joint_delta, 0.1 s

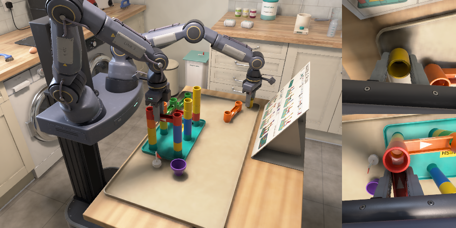R joints -16 25 7 116 -28 51 -138, 380 -109 176, 0 0 -100, 1 100 0, 23. L joints 11 71 -13 38 -8 67 -29, 655 357 32, 0 0 -100, -30 -95 0, 33. Torso joints 564. Base. Camera 772 -901 761, -33 77 -55, 92 39 -2

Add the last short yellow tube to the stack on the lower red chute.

R499501500500500500501526 L500499500500500500500467 B500500500
